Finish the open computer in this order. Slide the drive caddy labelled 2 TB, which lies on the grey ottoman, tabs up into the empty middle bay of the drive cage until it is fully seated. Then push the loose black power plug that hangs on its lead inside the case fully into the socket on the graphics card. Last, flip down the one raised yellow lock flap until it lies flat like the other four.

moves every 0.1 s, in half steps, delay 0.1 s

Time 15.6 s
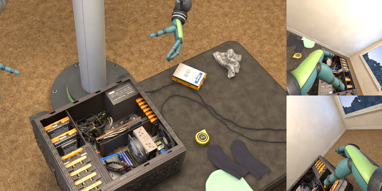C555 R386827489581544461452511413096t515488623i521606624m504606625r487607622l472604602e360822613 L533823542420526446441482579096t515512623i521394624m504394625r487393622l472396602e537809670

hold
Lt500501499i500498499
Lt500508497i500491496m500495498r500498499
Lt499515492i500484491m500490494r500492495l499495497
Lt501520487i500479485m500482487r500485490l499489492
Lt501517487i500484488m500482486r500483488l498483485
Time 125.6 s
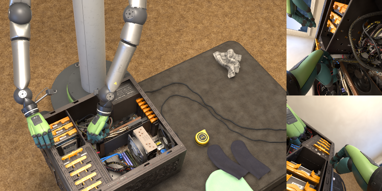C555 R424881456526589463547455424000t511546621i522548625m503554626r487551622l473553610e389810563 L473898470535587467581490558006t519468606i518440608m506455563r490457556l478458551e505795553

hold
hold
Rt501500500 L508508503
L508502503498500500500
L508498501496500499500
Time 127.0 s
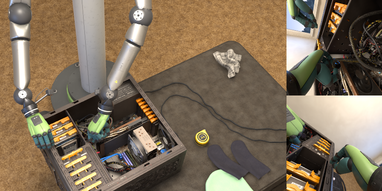C555 R425882456526589463547455424000t511546620i522548625m503554626r487551622l473553610e389809563 L474898470534586462581494558006t520468607i518440609m506455563r490457556l478458551e510797555

L509504495
hold
L511504498
L511506498
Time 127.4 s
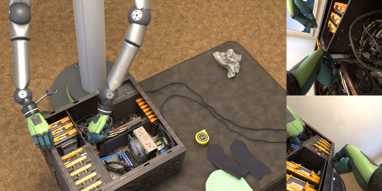C555 R424882456526589463547455424000t511546620i522548625m504554626r487551622l473553610e389810564 L474898470534586462581494558006t519468607i518440609m506455563r490457556l478458551e509797555

hold
hold
L511504498
L512504500
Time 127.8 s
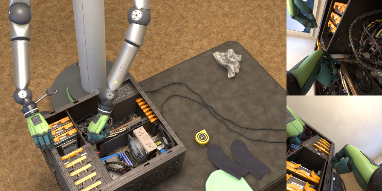C555 R424882456526589463547455424000t511546620i522548625m504554626r487551622l473553610e388810564 L473898470534586462581494558006t519468606i518440609m506455563r490457556l478458551e509797555

hold
hold
L510506502
hold
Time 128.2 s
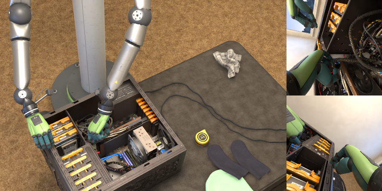C555 R424882456526589463547455424000t511546620i522548625m504554626r487551622l473553610e388810564 L474898470534586462581494558006t519468606i518440609m506455563r490457556l478458551e510798555

hold
L510506502
L510506504
hold
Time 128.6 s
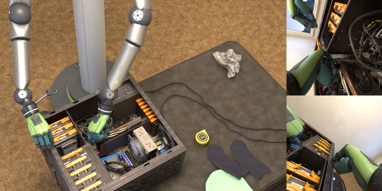C555 R424882456526589463547455424000t511546620i522548625m503554626r487551622l473553610e389810563 L474898470534586462581494558006t519468607i518440609m506455563r490457556l478458551e510798556

L510506504
hold
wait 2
L508502499
L509498497500502500500
